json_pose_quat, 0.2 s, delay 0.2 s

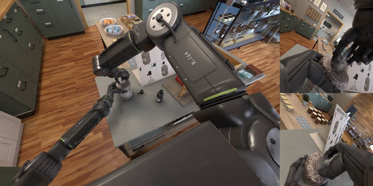R 560 -120 1004, 1 0 -100, 33 -94 0, 35, tips 13 15 104, 20 62 105, 4 63 105, -8 36 47, -18 35 43. L 561 -108 958, 20 -94 -26, -98 -21 0, 81, tips 13 14 101, 17 -88 105, 3 -87 106, -10 -84 103, -23 -83 88. Base. Head -25 54. Camera 121 -31 1481, 53 -25 -81, -42 -91 0
{"right": {"position": [0.560, -0.120, 1.004], "rotation": [0.001, 0.986, 0.167, 0.003], "gripper": 0.035, "thumb": [0.013, 0.015, 0.104], "index": [0.020, 0.062, 0.105], "middle": [0.004, 0.063, 0.105], "ring": [-0.008, 0.036, 0.047], "little": [-0.018, 0.035, 0.043]}, "left": {"position": [0.561, -0.108, 0.958], "rotation": [0.383, 0.617, -0.500, 0.472], "gripper": 0.081, "thumb": [0.013, 0.014, 0.101], "index": [0.017, -0.088, 0.105], "middle": [0.003, -0.087, 0.106], "ring": [-0.010, -0.084, 0.103], "little": [-0.023, -0.083, 0.088]}, "base": [0.000, 0.000, 0.000], "head": [-0.435, 0.943]}

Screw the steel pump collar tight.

{"right": {"position": [0.560, -0.120, 1.005], "rotation": [0.001, 0.984, 0.177, 0.002], "gripper": 0.037, "thumb": [0.013, 0.014, 0.104], "index": [0.020, 0.064, 0.105], "middle": [0.005, 0.065, 0.106], "ring": [-0.008, 0.036, 0.046]}, "left": {"position": [0.561, -0.108, 0.957], "gripper": 0.074, "thumb": [0.012, 0.003, 0.103], "index": [0.017, -0.080, 0.106], "middle": [0.003, -0.085, 0.106], "ring": [-0.010, -0.082, 0.103], "little": [-0.024, -0.085, 0.088]}}
